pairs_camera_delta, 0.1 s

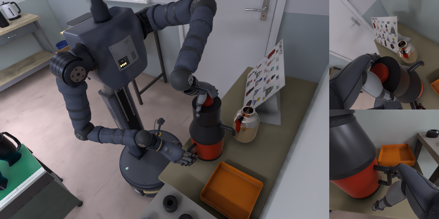R 106 191 917, 63 16 76, 63 47 -62, 93, tips 15 -7 124, 20 100 125, 4 101 125, -12 102 122, -28 101 104. L 163 -14 770, 17 70 69, -65 61 -45, 96, tips 16 8 123, 21 -114 118, 4 -112 122, -13 -109 121, -29 -106 101. Camera 860, -17 -70 -70

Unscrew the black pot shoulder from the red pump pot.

R: position x=-9 y=-2 z=-21 rotation rx=+0.1 ry=+0.4 rz=+0.3 grip=-1 thumb thumb_x=+0 thumb_y=-1 thumb_z=+0 index index_x=+1 index_y=+1 index_z=+0 middle middle_x=+0 middle_y=+0 middle_z=+0 ring ring_x=+0 ring_y=+0 ring_z=+0 little little_x=+0 little_y=+0 little_z=+0 | L: position x=-2 y=-11 z=-11 rotation rx=+0.1 ry=+0.0 rz=-0.1 grip=-5 thumb thumb_x=+0 thumb_y=-51 thumb_z=-3 index index_x=-1 index_y=+29 index_z=+7 middle middle_x=+1 middle_y=+24 middle_z=+2 ring ring_x=+1 ring_y=+8 ring_z=+2 little little_x=+0 little_y=+0 little_z=+0
